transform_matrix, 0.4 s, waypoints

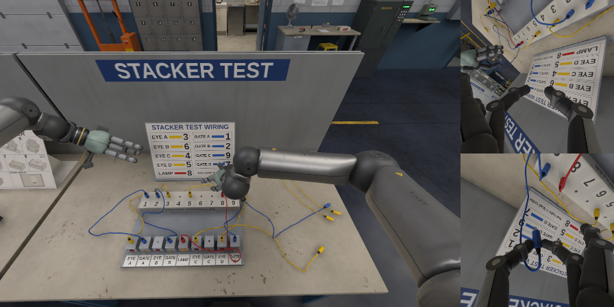R 582 23 237, 73 15 -67, -50 79 -36, 10, tips 0 -14 145, 23 77 146, 0 13 146, -23 88 141. L 615 365 314, 22 -72 -65, 61 62 -49, 23, tips 0 21 145, 23 -102 129, 0 -19 147, -23 -99 133. Base. Head 0 45. Camera 138 3 790, 70 0 -71, 0 -100 0
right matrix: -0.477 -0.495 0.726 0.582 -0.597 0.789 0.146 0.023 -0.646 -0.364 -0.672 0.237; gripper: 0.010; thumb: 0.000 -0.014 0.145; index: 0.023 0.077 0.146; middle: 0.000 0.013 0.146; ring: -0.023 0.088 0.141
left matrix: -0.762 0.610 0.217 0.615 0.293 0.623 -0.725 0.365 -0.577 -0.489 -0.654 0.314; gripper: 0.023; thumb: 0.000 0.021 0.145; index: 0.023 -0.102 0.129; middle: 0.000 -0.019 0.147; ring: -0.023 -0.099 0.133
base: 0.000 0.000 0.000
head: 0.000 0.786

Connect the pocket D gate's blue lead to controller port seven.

right matrix: -0.558 -0.372 0.742 0.579 -0.332 0.919 0.211 0.068 -0.761 -0.129 -0.636 0.223; gripper: 0.000; thumb: 0.000 -0.007 0.142; index: 0.023 0.077 0.145; middle: 0.000 0.000 0.141; ring: -0.023 0.089 0.141
left matrix: -0.762 0.610 0.217 0.615 0.294 0.624 -0.724 0.365 -0.577 -0.488 -0.655 0.314; middle: 0.000 -0.020 0.147; ring: -0.023 -0.102 0.129
